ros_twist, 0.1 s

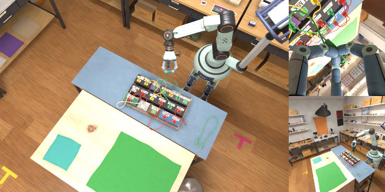R 357 -233 276, 62 41 -67, 57 36 74, 0, tips 0 -6 131, 8 3 135, -8 2 135. Base. Camera 1089 -24 1626, -34 -18 -92, -51 86 2

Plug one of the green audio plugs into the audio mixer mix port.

twist: {linear: {x: 0.050, y: 0.053, z: -0.189}, angular: {x: -0.05, y: 0.01, z: 0.12}}
gripper: {position: 0.027}
thumb: {thumb_x: 0.000, thumb_y: 0.000, thumb_z: 0.000}
index: {index_x: 0.000, index_y: 0.000, index_z: 0.000}
middle: {middle_x: 0.000, middle_y: 0.000, middle_z: 0.000}
cmd_vel: {linear: {x: 0.000, y: 0.000}, angular: {z: 0.00}}
